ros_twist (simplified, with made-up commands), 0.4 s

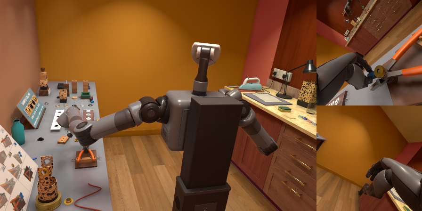R 532 -395 307, 57 -9 -82, 81 -15 57, 26, tips 16 25 124, 25 68 124, 6 68 124, -13 40 66. L 477 487 56, 26 -8 -96, -20 97 -14, 0, tips 12 -39 122, 25 -59 125, 6 -45 64, -14 -43 57. Base. Camera -873 462 809, 90 -27 -34, -25 -96 9

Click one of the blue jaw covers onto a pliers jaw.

right_twist: {linear: {x: 0.000, y: 0.000, z: 0.000}, angular: {x: 0.00, y: 0.00, z: 0.00}}
right_gripper: {position: 0.026}
right_thumb: {thumb_x: 0.000, thumb_y: 0.000, thumb_z: 0.000}
right_index: {index_x: 0.000, index_y: 0.000, index_z: 0.000}
right_middle: {middle_x: 0.000, middle_y: 0.000, middle_z: 0.000}
right_ring: {ring_x: 0.000, ring_y: 0.000, ring_z: 0.000}
left_twist: {linear: {x: 0.032, y: -0.005, z: 0.000}, angular: {x: 0.00, y: 0.00, z: 0.00}}
left_gripper: {position: 0.000}
left_thumb: {thumb_x: 0.000, thumb_y: 0.000, thumb_z: 0.000}
left_index: {index_x: 0.000, index_y: 0.000, index_z: 0.000}
left_middle: {middle_x: 0.000, middle_y: 0.000, middle_z: 0.000}
left_ring: {ring_x: 0.000, ring_y: 0.000, ring_z: 0.000}
cmd_vel: {linear: {x: -0.001, y: 0.000}, angular: {z: 0.011}}
